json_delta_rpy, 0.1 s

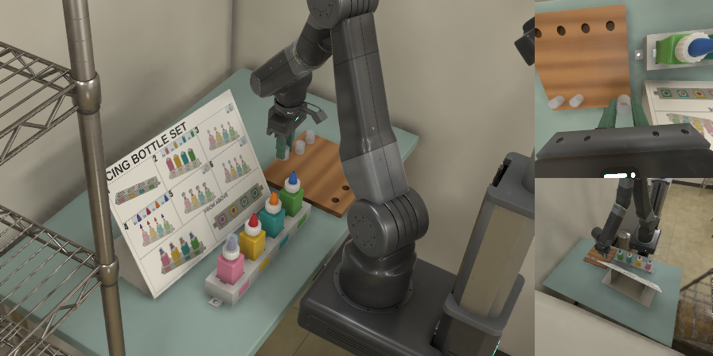R 415 -241 117, 0 0 -100, 1 100 0, 25. Base. Camera -210 1024 1242, 35 -67 -65, -86 -51 6

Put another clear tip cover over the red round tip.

{"arm": {"position": {"x": -5.9, "y": 19.0, "z": 9.5}, "grip": 0.00}}
